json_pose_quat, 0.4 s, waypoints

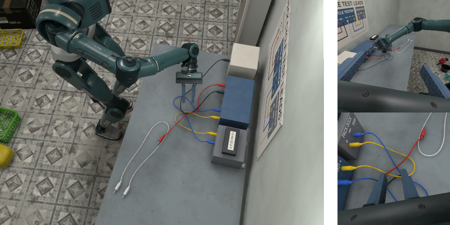R 568 -262 897, 15 -74 -66, -98 -19 -1, 28. L 372 218 1183, 26 -94 -22, -96 -22 -20, 110. Base. Camera 659 -950 2043, -12 47 -88, 97 23 -1
{"right": {"position": [0.568, -0.262, 0.897], "rotation": [0.263, 0.700, -0.581, 0.322], "gripper": 0.028}, "left": {"position": [0.372, 0.218, 1.183], "rotation": [0.327, 0.570, -0.532, 0.534], "gripper": 0.110}, "base": [0.000, 0.000, 0.000]}

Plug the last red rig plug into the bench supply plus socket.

{"right": {"position": [0.537, -0.345, 0.889], "rotation": [0.325, 0.556, -0.721, 0.257]}}
